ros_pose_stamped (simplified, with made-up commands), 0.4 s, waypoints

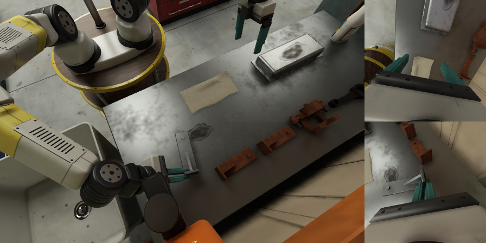R 762 34 61, 18 64 -75, 97 -26 1, 8. L 465 463 168, 18 0 -98, 98 -1 18, 100. Camera 815 13 629, -36 17 -92, 47 88 -3
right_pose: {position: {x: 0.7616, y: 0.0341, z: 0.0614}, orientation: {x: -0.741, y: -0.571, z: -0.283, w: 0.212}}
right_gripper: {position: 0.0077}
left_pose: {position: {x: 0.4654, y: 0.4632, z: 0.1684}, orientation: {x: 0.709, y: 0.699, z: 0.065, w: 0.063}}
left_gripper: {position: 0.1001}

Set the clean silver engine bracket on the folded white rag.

right_pose: {position: {x: 0.7534, y: 0.0353, z: 0.0824}, orientation: {x: -0.741, y: -0.570, z: -0.283, w: 0.215}}
right_gripper: {position: 0.0004}
left_pose: {position: {x: 0.4658, y: 0.4627, z: 0.1685}, orientation: {x: 0.709, y: 0.699, z: 0.065, w: 0.063}}
left_gripper: {position: 0.1010}
